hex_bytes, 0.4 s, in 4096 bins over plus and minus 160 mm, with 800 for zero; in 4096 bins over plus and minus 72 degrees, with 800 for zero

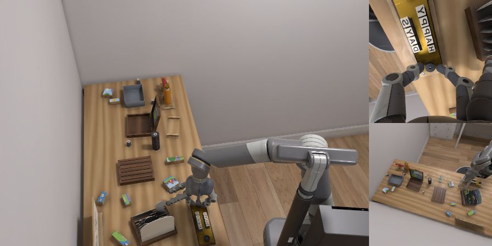R 71 1382 911, 0 100 0, -99 0 15, 29, tips 0 -27 176, 30 124 157, 0 25 178, -30 125 157. Base. Camera 1433, 1 71 71, 100 -1 0

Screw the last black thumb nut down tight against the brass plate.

7F680380580180087BE1A8008498018008008008007C4801800800800800800800
